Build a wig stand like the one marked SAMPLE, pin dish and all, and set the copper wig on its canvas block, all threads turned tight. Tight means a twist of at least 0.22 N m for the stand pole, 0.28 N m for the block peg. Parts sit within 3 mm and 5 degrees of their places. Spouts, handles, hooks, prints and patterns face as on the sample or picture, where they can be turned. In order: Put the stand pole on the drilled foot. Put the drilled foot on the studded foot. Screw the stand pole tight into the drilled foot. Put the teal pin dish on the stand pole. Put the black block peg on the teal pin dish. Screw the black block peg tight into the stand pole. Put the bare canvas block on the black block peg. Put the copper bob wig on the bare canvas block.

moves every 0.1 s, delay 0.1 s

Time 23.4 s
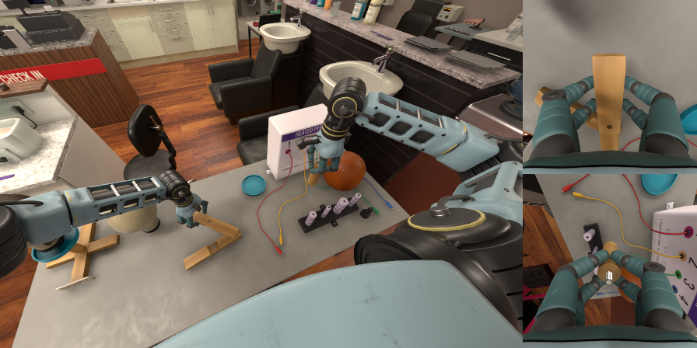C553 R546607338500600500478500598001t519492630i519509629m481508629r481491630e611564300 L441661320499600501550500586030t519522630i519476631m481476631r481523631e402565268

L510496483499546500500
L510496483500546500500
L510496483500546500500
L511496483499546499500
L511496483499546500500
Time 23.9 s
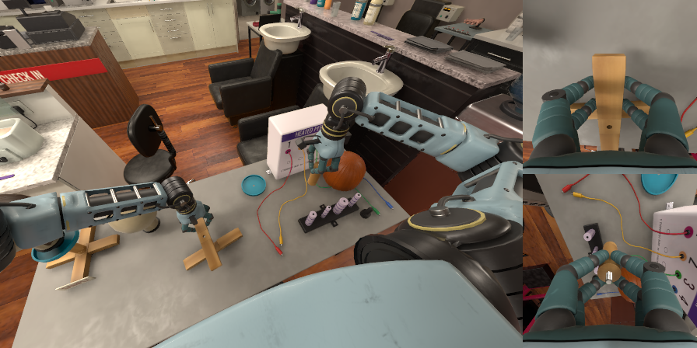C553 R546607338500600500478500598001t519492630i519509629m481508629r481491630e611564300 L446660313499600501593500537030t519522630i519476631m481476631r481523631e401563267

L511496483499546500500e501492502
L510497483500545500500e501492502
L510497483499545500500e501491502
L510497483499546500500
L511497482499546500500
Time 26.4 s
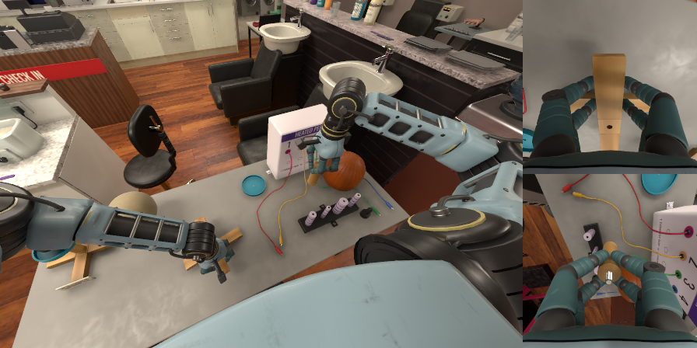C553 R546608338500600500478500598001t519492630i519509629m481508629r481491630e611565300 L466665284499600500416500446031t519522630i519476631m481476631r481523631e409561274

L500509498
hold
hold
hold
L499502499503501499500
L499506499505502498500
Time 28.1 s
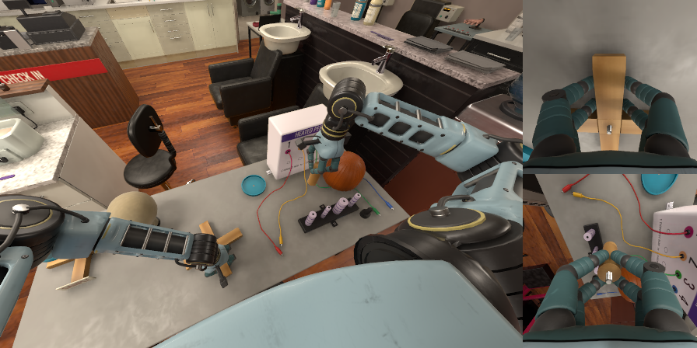C553 R546608338500600500478500598001t519492630i519509629m481508629r481491630e611565300 L466676284502600504415504447031t519522630i519476631m481476631r481523631e410568273

L500495499t500501500i500499500m500499500r500501500
L499488499t500503500i500497500m500497500r500503500
L497480499501495499500t500505500i500495500m500495500r500505500
R499499498 L495476498501487498500t500507500i500493500m500493500r500507500
R495501495500498500500 L493480498501475497500t500506500i500495500m500495500e475502481
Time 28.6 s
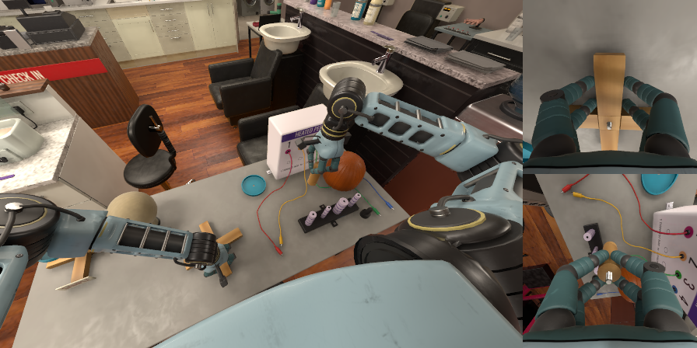C553 R546608338500600500478500598001t519492630i519509629m481508629r481491630e611564300 L465672284502600504417504445039t519527631i519472631m481472631r481527631e408565272

R488503492500494500500 L491488498500464496500i500497500m500497500r500504500e472512475
R475507487500488500500 L487495497500458495500
R462511482500482500500 L484499497499455494500
R451516477500477500500e465533526 L482500498499455494500
R443519473501474500500e461527529 L481500498499455493500
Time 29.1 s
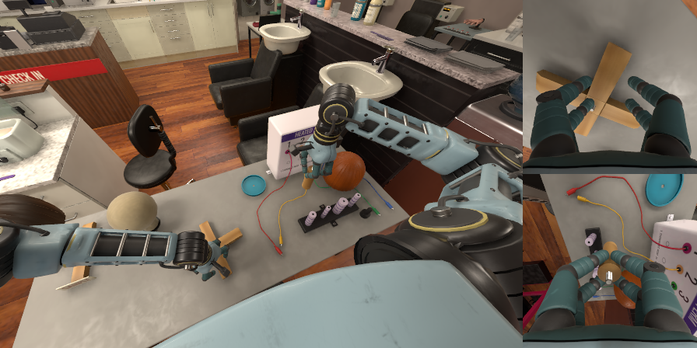C553 R538611334500600500465500594001t519492630i519509629m481508629r481491630e604574305 L461668283506600506457508410047t519532631i519468631m481468631r481532631e396570261

R440520470501472500500e457516532 L481500497499455493500
R438520469500470500500e454512532 L481500497498454493500
R438520469500470500500e449508531 L482500497497454493500
R439520470500470500500e445507528 L483500497497455493500
R439521470500471500500e442506524 L484500498497455492500
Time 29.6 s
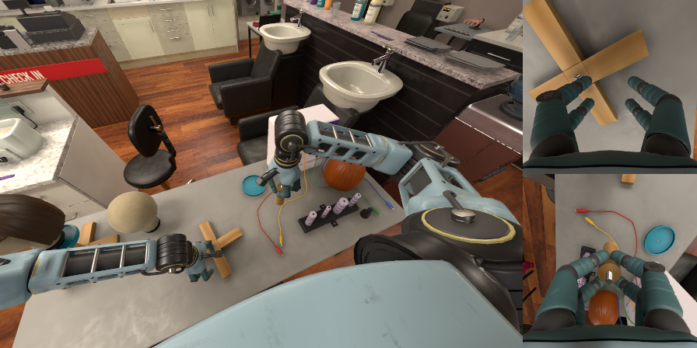C553 R513619322501600500430501572001t519492630i519509629m481508629r481491630e584580318 L454668283511599509523506403047t519532631i519468631m481468631r481532631e389574249

R439521470500470500500e439505520 L484500498497455492500
R439521470500470501500e437506514 L485500498496455492500
R439521470499470501500e435509507 L486500498495455492500
R439521470499471501500 L487500498495455491500
R439521470499471501500 L487500498495455491500
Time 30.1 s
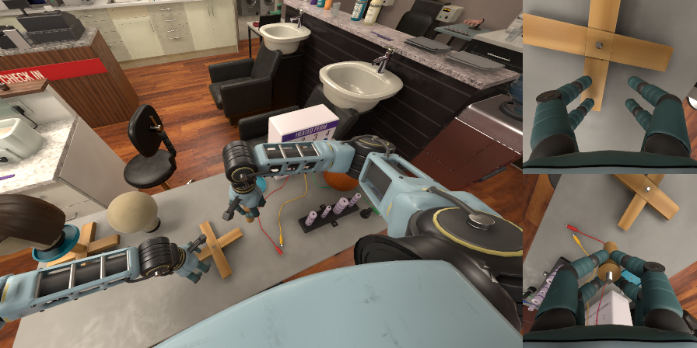C553 R487628310502600500407502536001t519492630i519509629m481508629r481491630e558583324 L448668282516598512577495437047t519532631i519468631m481468631r481532631e385576237

R440521470499471501500 L488500498494455491500
R441521471499471501500 L489500498493456491500
R450521475500474501500 L489500498493456490500
R460522480500479501500 L490500498493456490500
R475525487500487501500 L491500498492456490500
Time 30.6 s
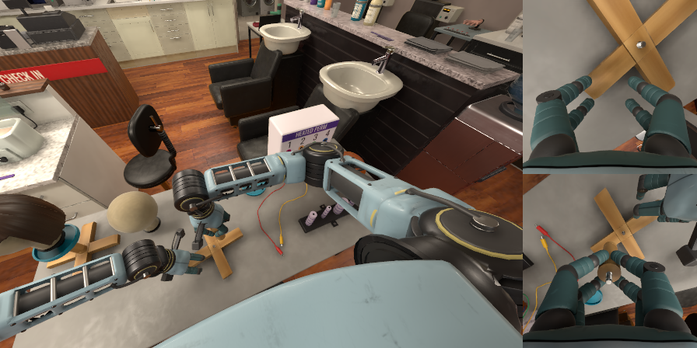C553 R464638299503600501400503496001t519492630i519509629m481508629r481491630e534584320 L443669282521597514598479497047t519532631i519468631m481468631r481532631e383577228

R486527492e487511488 L492500498492456490500e498499487
R495526496 L493500499491456490500
R499522499 L493500500491456489500
R501514500 L494500499490456489500
L494500499490457489500
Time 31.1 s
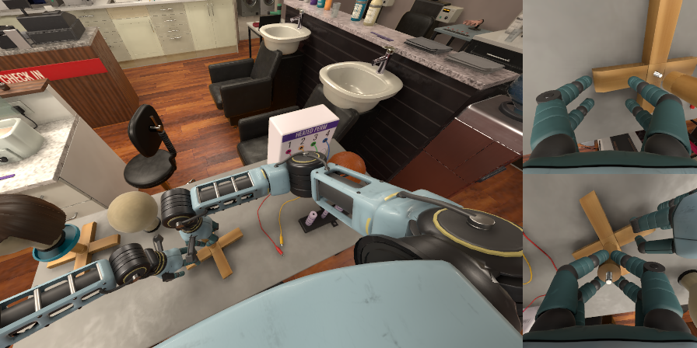C553 R458648296502600501401502487001t519492630i519509629m481508629r481491630e531588316 L439669282526595517575469558047t519532631i519468631m481468631r481532631e382577222

L495500498490457489500
L496500499489457488500
L496500499489457488500
L496500499488457488500
L497500499488458488500
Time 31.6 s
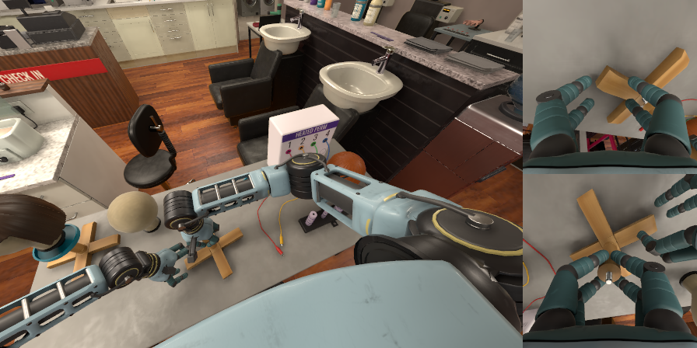C553 R458649297502600501401502488001t519492630i519509629m481508629r481491630e531588316 L437669282530593520520473594047t519532631i519468631m481468631r481532631e382578217

L498500499487458487500
L499501499487458487500e500500496
L500502500487459487500
L500507499490468490500
L500513499493478493500
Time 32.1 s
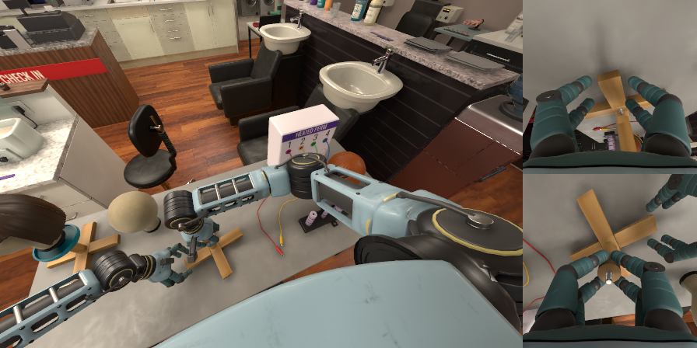C553 R458649297502600501401502488001t519492630i519509629m481508629r481491630e531588316 L436670282535591522459493591047t519532631i519468631m481468631r481532631e382578215

L501517499496488496500
L501517500
L501512500
hold
Li500501500
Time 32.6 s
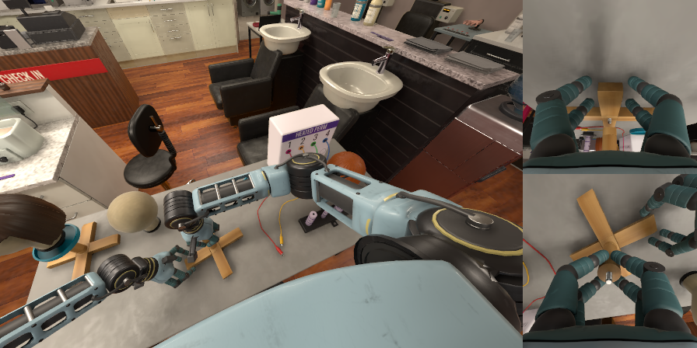C553 R458649297502600501401502488001t519492630i519509629m481508629r481491630e531588316 L435675282536590523445500584047t519531630i519468631m481468631r481532631e383581216

Lt500500501
L501503499
hold
hold
hold
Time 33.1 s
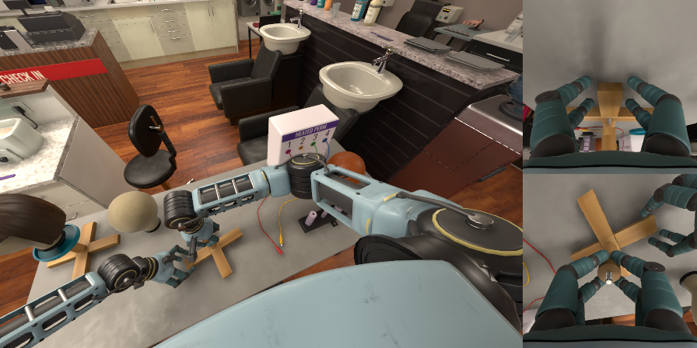C553 R458649297502600501401502488001t519492630i519509629m481508629r481491630e531588316 L435675282535591523445500584047t518531631i519468631m481468631r481532631e383581216

hold
Li500501501
hold
Li500502501
Lt501501501
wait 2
L501501499t500495500i500506500m500505500r500495500
L501499499
L501498499t500494499
R502499500 L502497499t500494499i500506499m500506499r500495500
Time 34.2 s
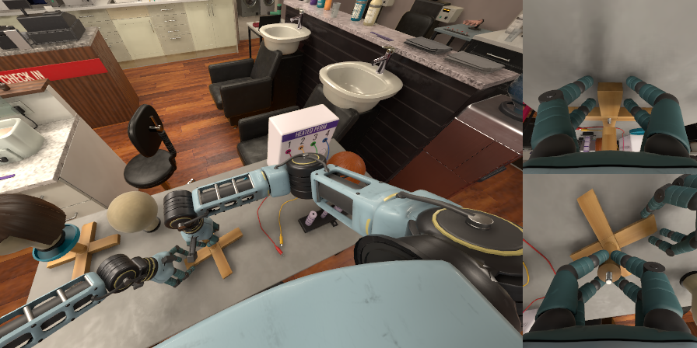C553 R458649297502600501401502488001t519492630i519509629m481508629r481491630e531588316 L435675282535591523445500584039t518527631i519472632m481472631r481528631e383580216

L502498499t500495500i500505500m500505500r500495500
Lt500499500i500501500m500502500r500498500
L502501500t500492498i500513497m500512497r500488497
L502503500t500484495i500525491m500524491r500476492
L501504499t500484494i500525490m500525490r500476491
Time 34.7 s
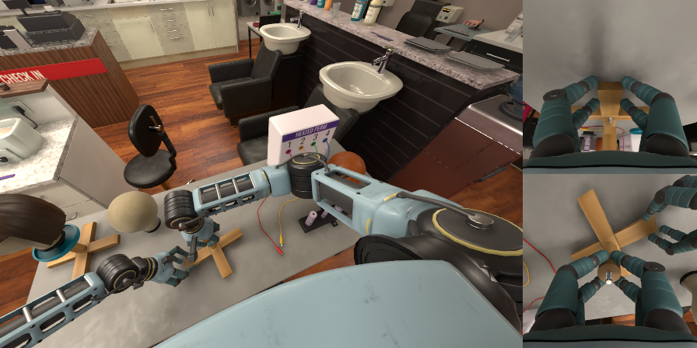C553 R458649297502600501401502488001t519492630i519509629m481508629r481491630e531588316 L435674282536590523446500584017t518517629i519484629m481482629r481518629e383580216

L501505499t500505502i500493502m500495502r500504502
Lm500494502r500506502
Lm500493502
R500500500 Lm500492503r500507503
Lm500491503r500508503
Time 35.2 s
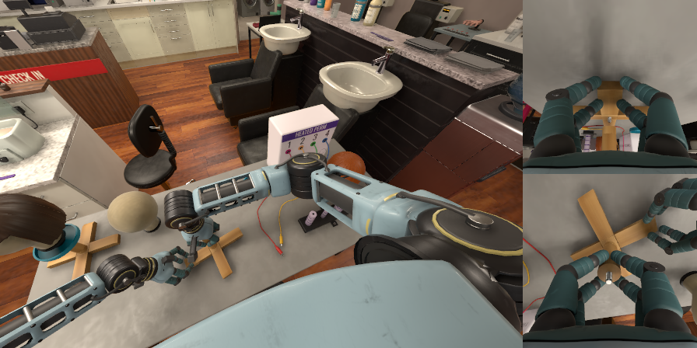C553 R458649297502600501401502488001t519492630i519509629m481508629r481491630e531588317 L435675282536590524446500584027t518522631i519479631m481482629r481518629e383580216

Lm500490503r500509503
Lm500489503r500511503
R501502500 Lm500488504r500512504
R502506500 Lm500487504r500513504
R502510501 Lm500487504r500513504
R502512501 L501506498m500486503r500514503
R501510500 L501506498m500486503r500506501
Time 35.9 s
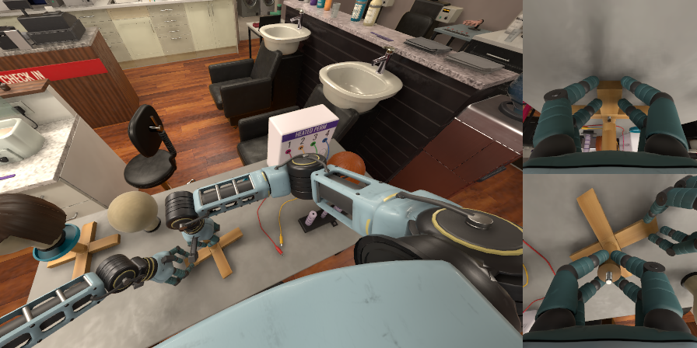C553 R458651297502600501401502488001t519492630i519509629m481508629r481491630e531589316 L435674282537590524446500584028t518522631i519478631m481481630r481527633e383580216

Lr500496499
Lm500485504r500493498
Lr500493498
Lm500484504
hold
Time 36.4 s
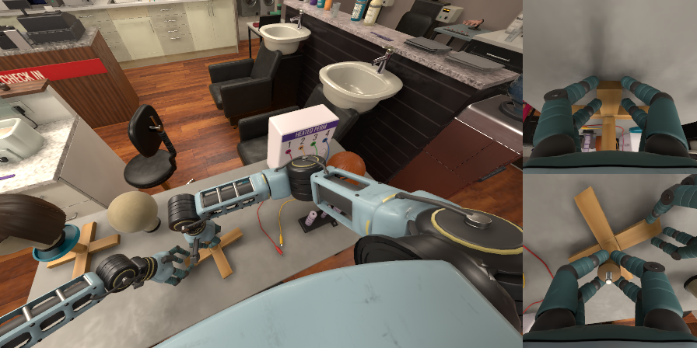C553 R458653297502600501401502488001t520492630i519509629m481508629r481491630e531590316 L435674282537590523445501584028t518522631i519478631m481480630r481524631e383580216

R501499500499504501500 Lm500483504
R501499500499524501500 Lr500499500
R501499500499548500500e504513493 Lm500482504
R501500500500567500500
R501500500500575500500 Lm500481504
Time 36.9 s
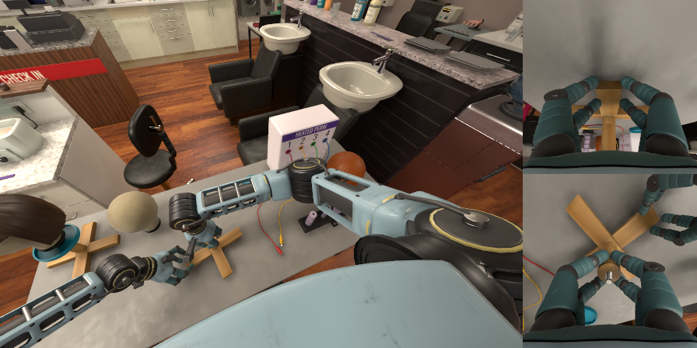C553 R458653297501600499405502530001t520492630i519508629m481508629r481491630e532593314 L435674282537590523445501584028t518522631i519478631m481480631r481523631e383580216

R501500500500577500500e505519487
R501500500499578500500
R502500500499578500500e506521483 Lm500481503
R501499499500578500500
R501499499500577500500 Lm500481503
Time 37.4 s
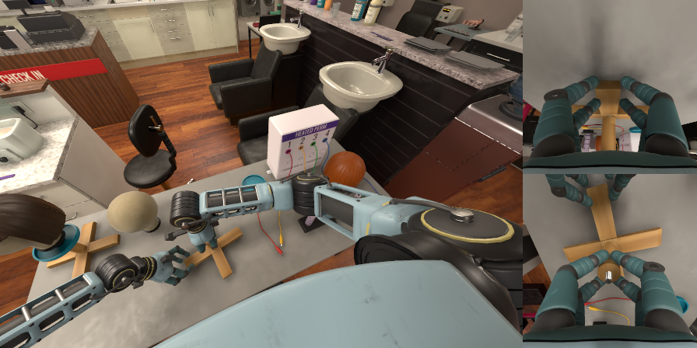C553 R459653297500600497485503599000t520492630i519508629m481508629r481491630e534601308 L435674282537590523445501584028t518522631i519478631m481478631r481523631e383580216

R501499499500577500500e503510491 Lm500481503
R501500499500577500500e503505496
R501500499500577500500e502500501
R501500499500577500500e502500500
R501499499499578500500e501500501
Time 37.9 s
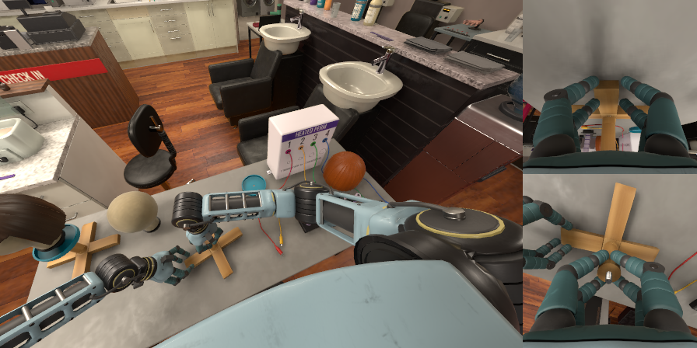C553 R459654297498600498582503557000t520492629i519508629m481508629r481491630e536603306 L435674282537590523445501584028t518522631i519478631m481477631r481523631e383580216

R501499499499578500500e500501500 Lm500483503
R501500500499578500500e499500501
R500500500500577500500e498498502
R500499500500577500500e497496503
R500499500500578500500e497498500
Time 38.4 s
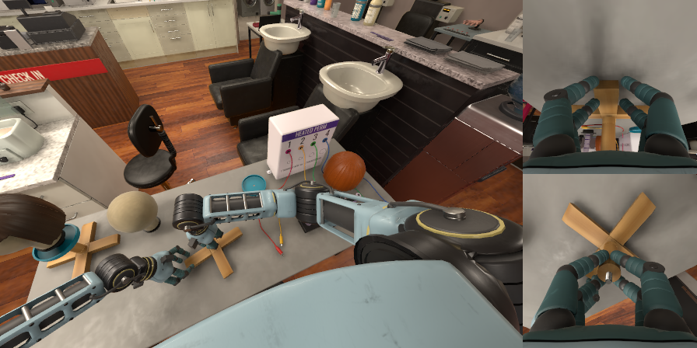C553 R459653297497600501587503451000t520492629i519508629m481508629r481491630e536603306 L435674282537590523445501584028t518522631i519478631m481477631r481523631e383580216

R500500500499578500500e497499499
R500500500499578500500e496498500
R501500500499577500500e496496503 Lm500484504
R501499500499577500500e496497502
R501499500499578500500e497500498
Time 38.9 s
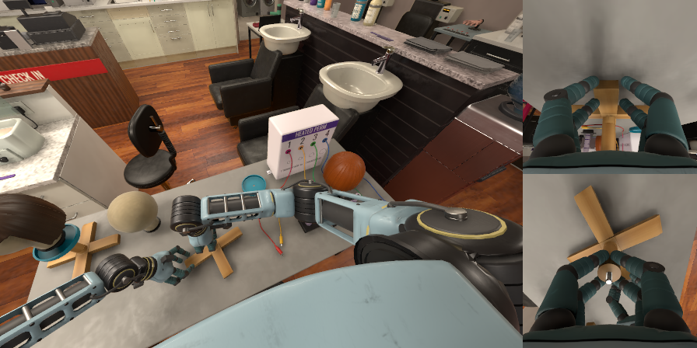C553 R458654297499600502495502400000t520492629i519508629m481508630r481491630e535602307 L435674282537590523445501584028t518522631i519478631m481477632r481523631e383580216

R501499500499578500500
R501500500499574500500 Lm500485503
R501500500500553500500
hold
hold
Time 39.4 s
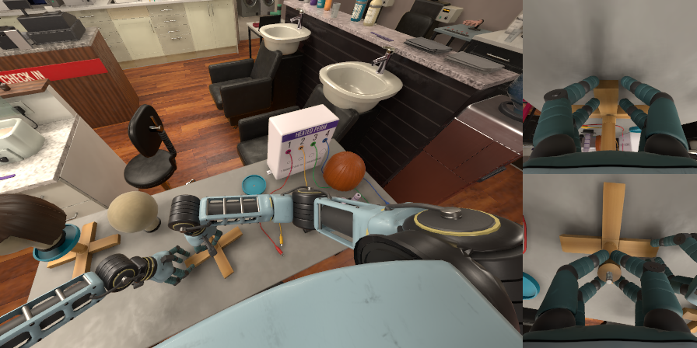C553 R458654297501600501418501442000t520492629i519508630m481508630r481491630e534606302 L435674282537590523445501584028t518522631i519478631m481477632r481523631e383580216

R501499500500502500500 Lm500486502
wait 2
Rt499505498i500491496m500491496r500510496
Rt499499500i500498499m500498499r500502499
R501500500t499492501i500507501m500507501r500494501 Lm500487502
Rt499490501i500510501m500510501r500491501
Rt499490501i500511501m500510501r500490501
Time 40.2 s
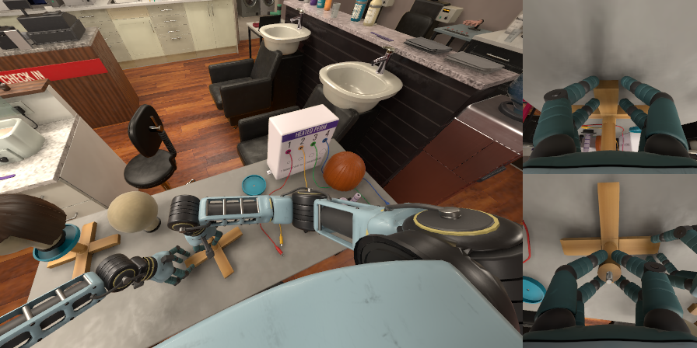C553 R458654297501600501417501444011t519486630i519513630m481513630r481487630e534606302 L435674282537590523445501584028t518522631i519478631m481477631r481523631e383580216

Ri500509501m500508501r500492501
Rt500498501i500503501m500503501r500497501
Lm500488503
R501499500500487500500t500501500i500498500m500499500r500501500
R501499500500463500500
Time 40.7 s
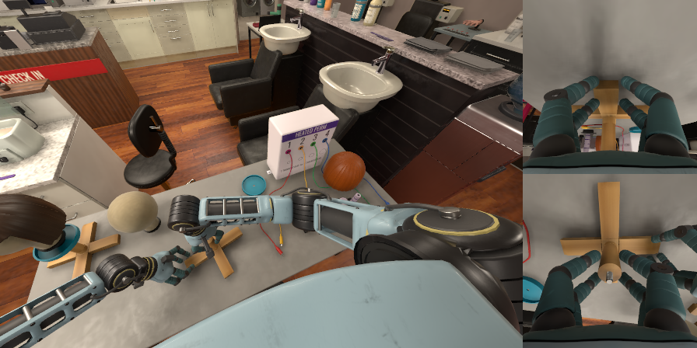C553 R458654297501600501419501441023t518481631i519520631m481519631r481481632e534606302 L435674282537590523445501584028t518522631i519478631m481477631r481523631e383580216

R501499500500441500500
R501500500500428500500 Lm500488503
R502500500500424500500
R501500500500423500500 Lm500489503
R501499500500423500500
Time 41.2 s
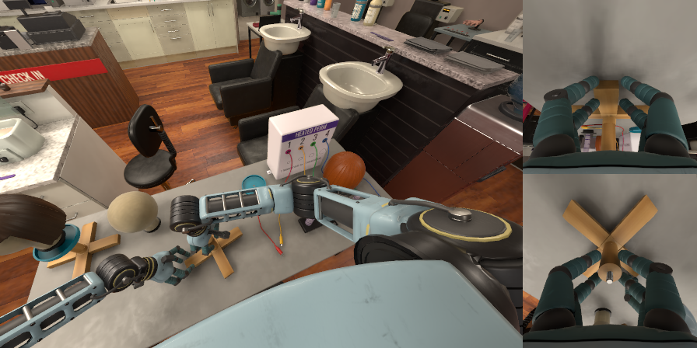C553 R458654297499600502501502400021t518481631i519519631m481519631r481481631e534598310 L435674282537590523446501584028t518522631i519478631m481477631r481523631e383580216

R501499500500423500500
R501499500500423500500
R501500500500422500500
R501500500500422500500
R501500500500423500500
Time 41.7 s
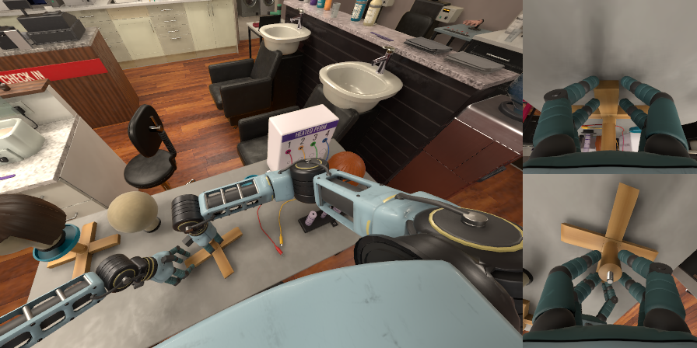C553 R458654297498600501591502458021t518481631i519519631m481519631r481481631e533590316 L435674282537590523446501584028t518522631i519478631m481477631r481523631e383580216

R501499500500423500500e496485508
R501499500500423500500 Lm500489504
R501499500500422500500
R501499500501423500500 Lm500490504
R501499500501423500500
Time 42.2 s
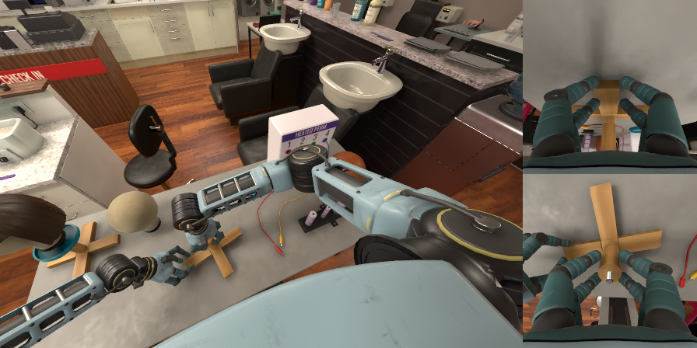C553 R458654297499600499578502563021t518481631i519519631m481519631r481481631e531583319 L435674282537590523446501584028t518522631i519478631m481478632r481523631e383580216

R501500500501423500500 Lm500489503
R501500500500422500500
R501500501500422500500
R501499501500423500500 Lm500489502
R501499500501423500500
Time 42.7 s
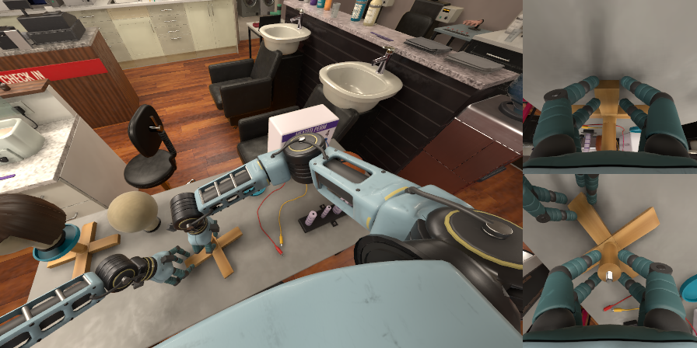C553 R459654297500600499478501597021t518481631i519519631m481519631r481481631e528577321 L435674282537590523446501584028t518522631i519478631m481478632r481523631e383580216

R501499500501423500500
R500499499500422501500
R501500500500422500500
R501500500500422500500
R501500500501436500500
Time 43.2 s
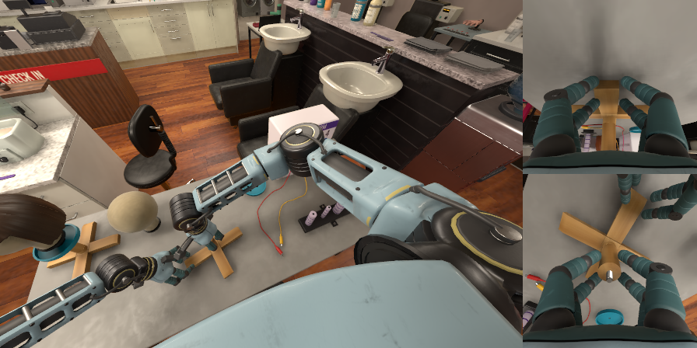C553 R459653297500600500403500522021t518481631i519519631m481519631r481481631e526572322 L435674282537590523446501584028t518522631i519478631m481477631r481523631e383580216

R500499500500460500500
hold
R501500500
hold
hold
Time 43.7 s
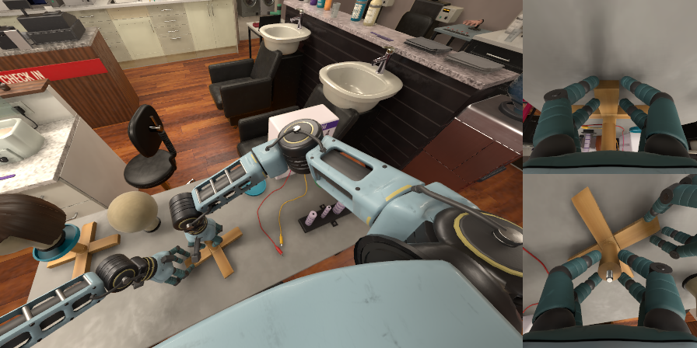C553 R459653297500600500401500487021t518481631i519519631m481519631r481481631e525570322 L435674282537590523446501584028t518522631i519478631m481477631r481523631e383580216

hold
R501500499t500505500i500495500m500495500r500506500
Lm500490503
R501501499i500495500m500495500
R501501499500504500500t500505500i500495500m500495500r500506500 Lm500490502
R501500499500524500500t500503500i500497500m500497500r500502500e502507499
R501500500500548500500t500503499i500494498m500495498r500506498
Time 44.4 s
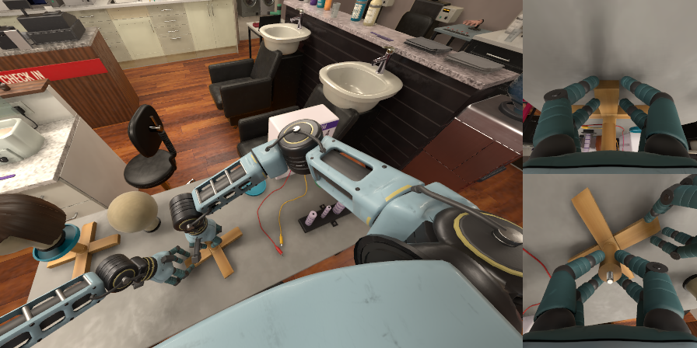C553 R459654297500600500400500490009t518487631i519513631m481513631r481488631e525571322 L435674282537590523446501584028t518522631i519478631m481477631r481523631e383580216

R501500500500567500500t500506497i500490495m500490495r500511495
R501500500500575500500t500508496i500487494m500486493r500514493 Lm500491503
R501500500500577500500t500509496i500486494m500486494r500514493
R501499500500578500500i500488495r500513494
R501499500500578500500
